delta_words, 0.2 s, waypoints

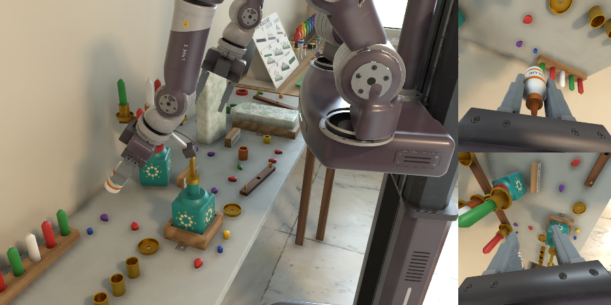R -42 384 947, -37 92 -10, 92 35 -15, 55. L -218 469 744, -55 83 12, -14 5 -99, 35. Base. Camera 659, 1 49 87, 100 -2 0

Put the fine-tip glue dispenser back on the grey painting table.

R right 1 up 1 away 1 tipaway 3 tipright 12 L left 19 down 13 near 4 tipnear 4 tipright 12 close 8 B500500500
